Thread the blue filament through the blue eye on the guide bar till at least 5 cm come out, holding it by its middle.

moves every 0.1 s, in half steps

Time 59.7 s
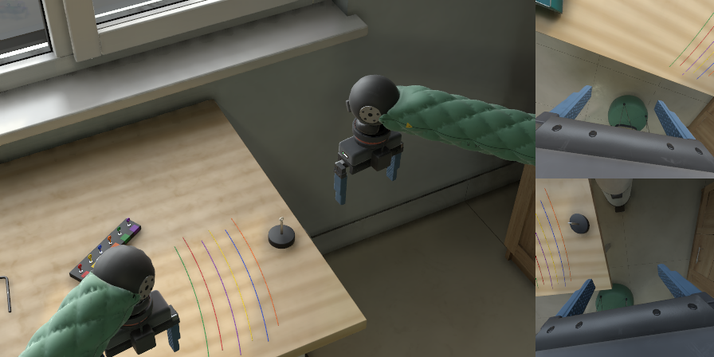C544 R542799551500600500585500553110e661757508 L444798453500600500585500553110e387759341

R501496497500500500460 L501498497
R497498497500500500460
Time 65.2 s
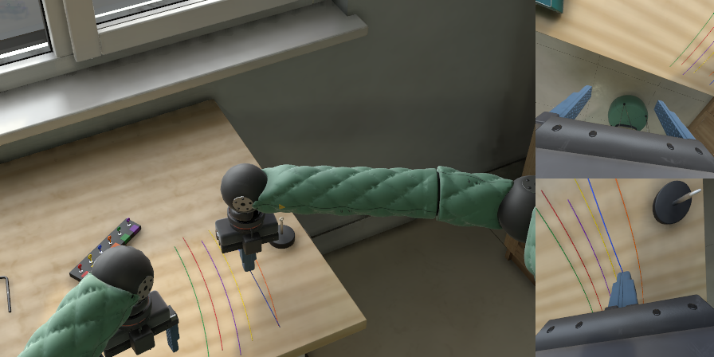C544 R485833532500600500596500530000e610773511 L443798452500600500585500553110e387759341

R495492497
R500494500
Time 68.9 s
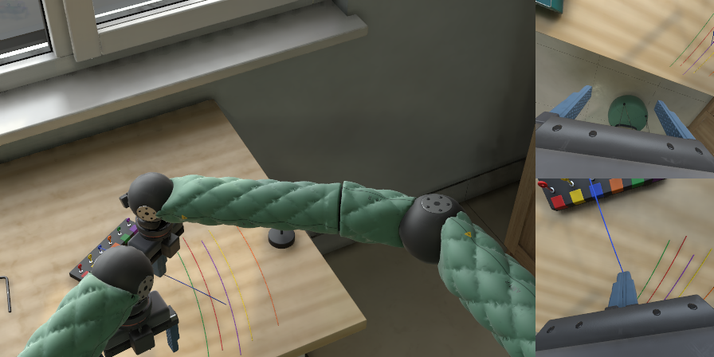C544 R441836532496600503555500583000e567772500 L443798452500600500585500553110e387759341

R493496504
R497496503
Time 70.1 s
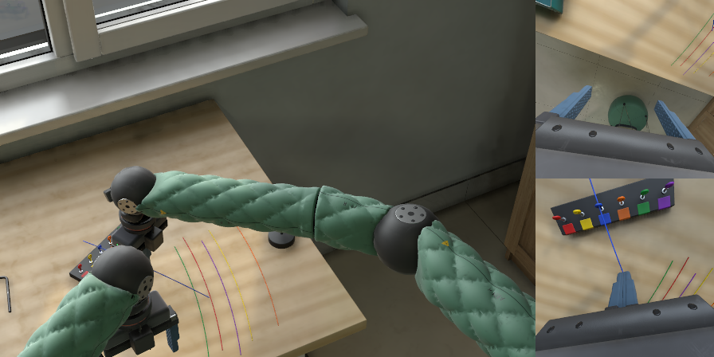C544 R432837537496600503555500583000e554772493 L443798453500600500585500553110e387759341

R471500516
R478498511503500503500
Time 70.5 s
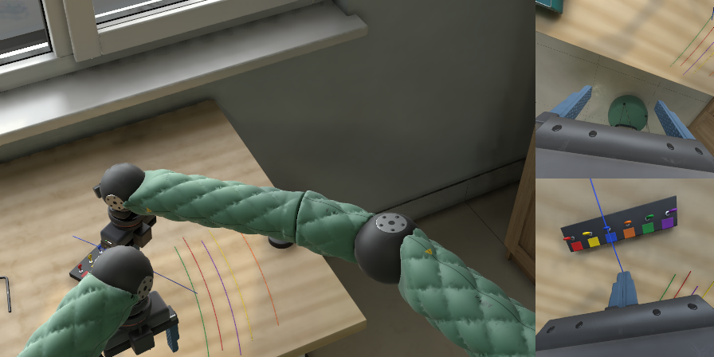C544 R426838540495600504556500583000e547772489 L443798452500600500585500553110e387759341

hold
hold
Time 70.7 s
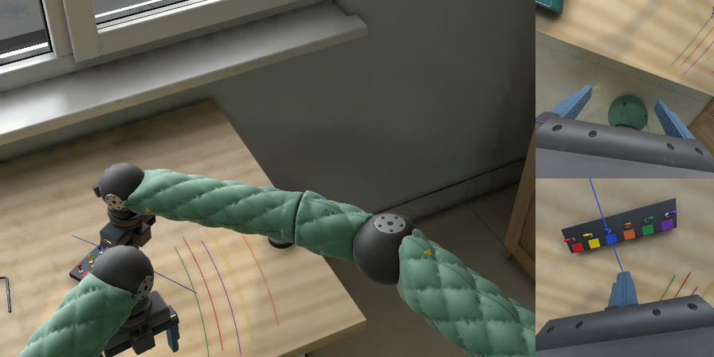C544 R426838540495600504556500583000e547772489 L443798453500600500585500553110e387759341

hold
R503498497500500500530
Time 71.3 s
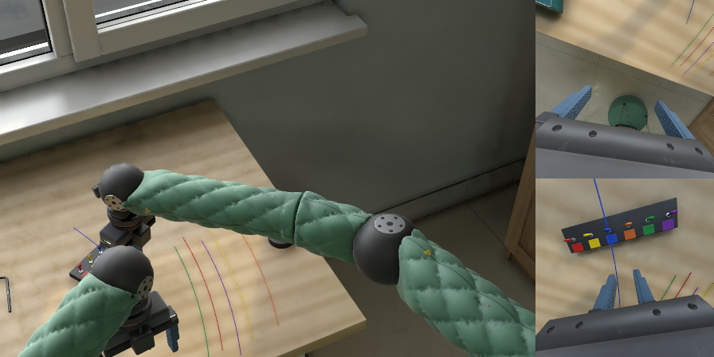C544 R426838540495600504556500583030e547772489 L443798452500600500585500553110e387759341

R504482499
R505464496
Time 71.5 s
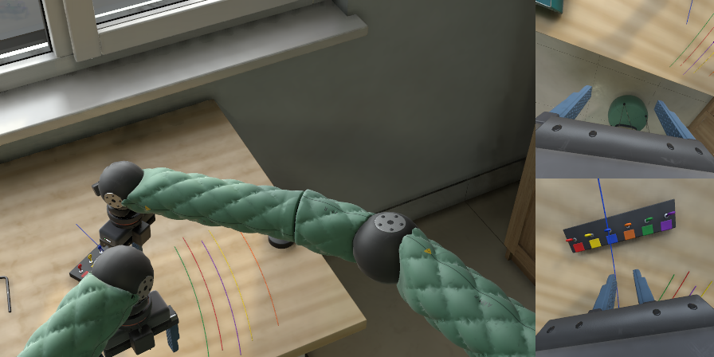C544 R426836540495600504556500583030e547771489 L443798453500600500585500553110e387759341

R509446495
R516424491497500497500
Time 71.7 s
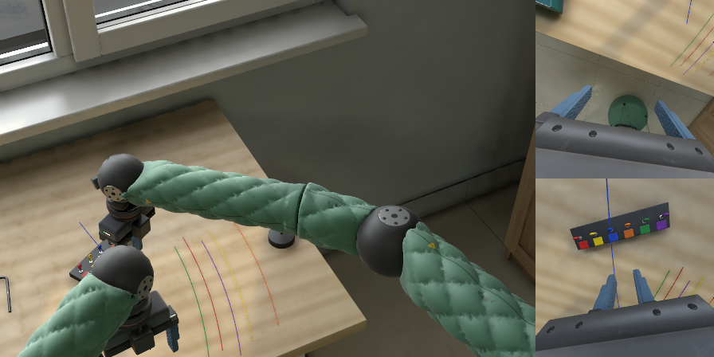C544 R427830540495600504556500583030e548769490 L443798453500600500585500553110e387759341

R526412483496500495500
R531414479496500493500
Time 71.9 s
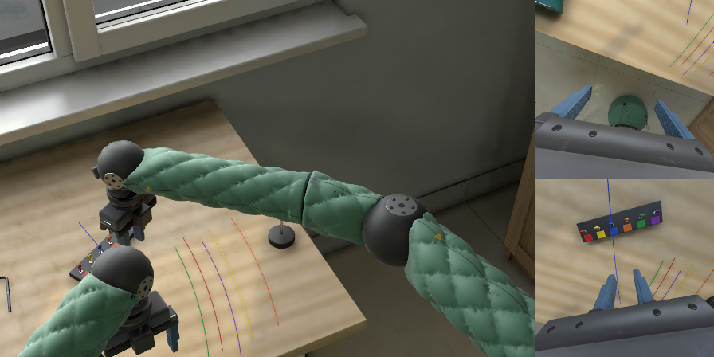C544 R430820538497600502556500583030e551764492 L443798452500600500585500553110e387759341

R534424481496500495500
R527446481497500497500
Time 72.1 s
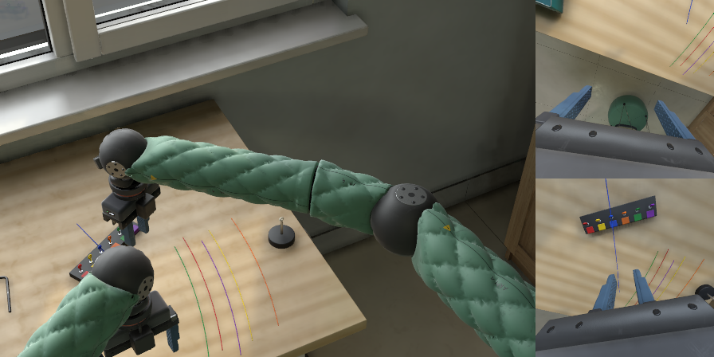C544 R433813536499600501556500583030e554760494 L443798452500600500585500553110e387759341

R523464486497500497500
R514480491
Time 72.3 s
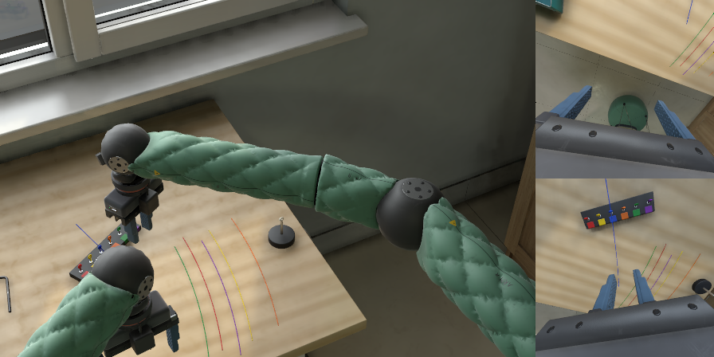C544 R435811534500600500555500583030e556758495 L443798452500600500585500553110e387759341

hold
hold
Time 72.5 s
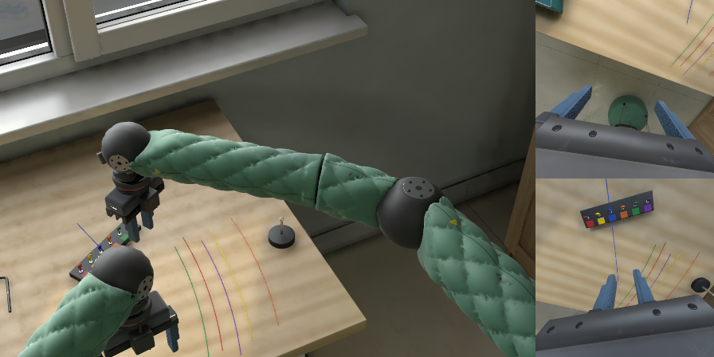C544 R435810534500600500555500583030e556758496 L443798453500600500585500553110e387759341

R503496497
hold
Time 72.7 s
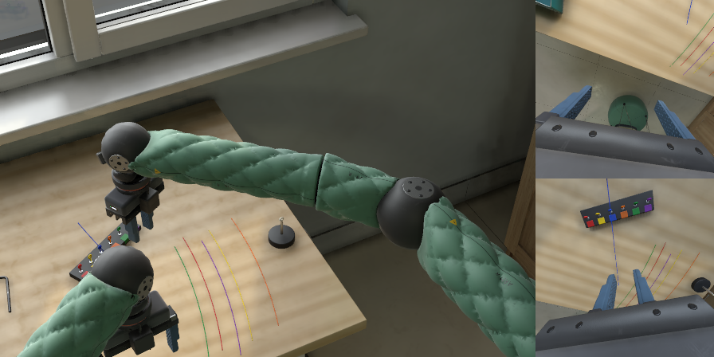C544 R435810534500600500555500583030e557758496 L443798453500600500585500553110e387759341

R504496499
hold
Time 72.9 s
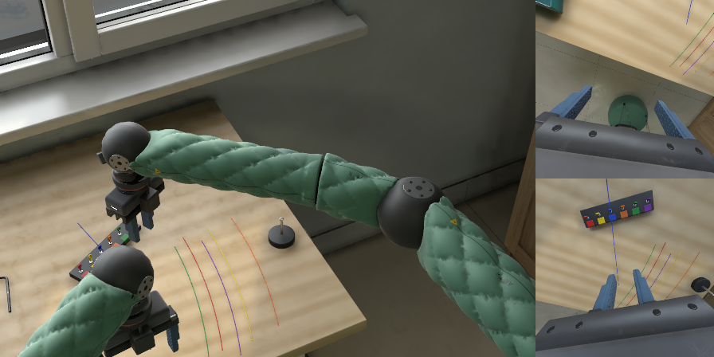C544 R435810534500600500555500583030e557758496 L443798453500600500585500553110e387759341

hold
hold
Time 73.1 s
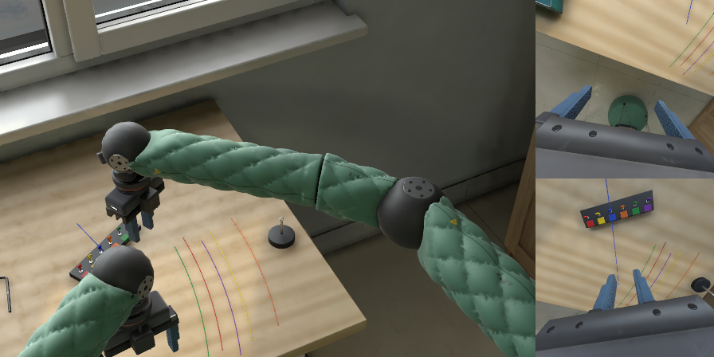C544 R435810534500600500555500583030e557758496 L443798453500600500585500553110e387759341

hold
hold
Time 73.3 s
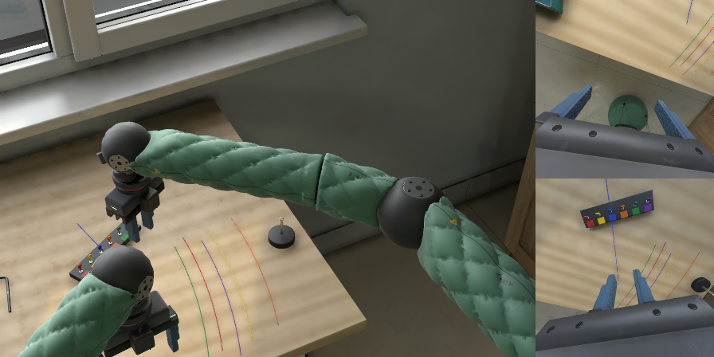C544 R435810534500600500555500583030e557758496 L443798453500600500585500553110e387759341

hold
hold
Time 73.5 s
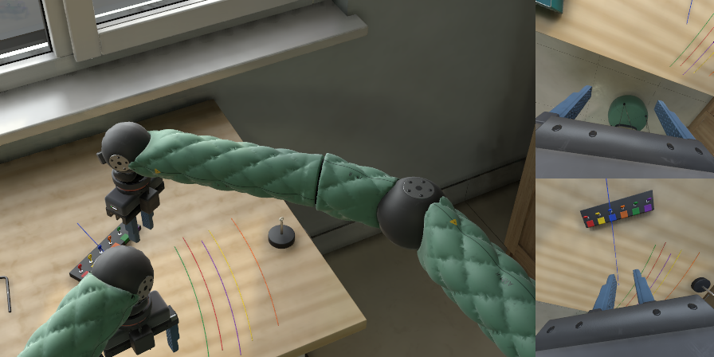C544 R435810534500600500555500583030e557758496 L443798452500600500585500553110e387759341

hold
hold
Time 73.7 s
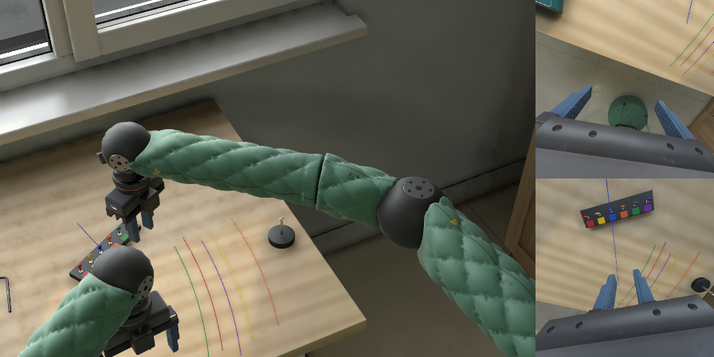C544 R435810534500600500555500583030e557758496 L443798452500600500585500553110e387759341

hold
hold
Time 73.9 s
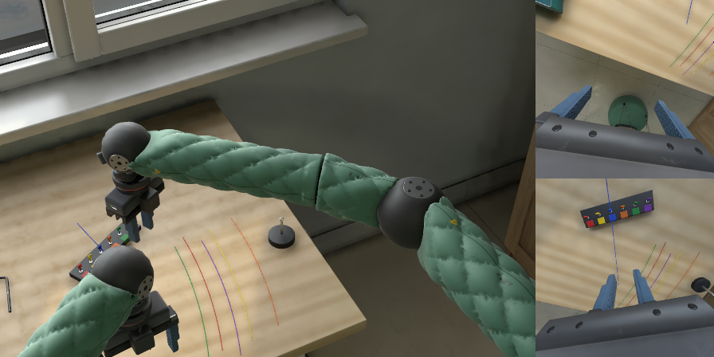C544 R435810534500600500555500583030e557758496 L443798452500600500585500553110e387759341

done
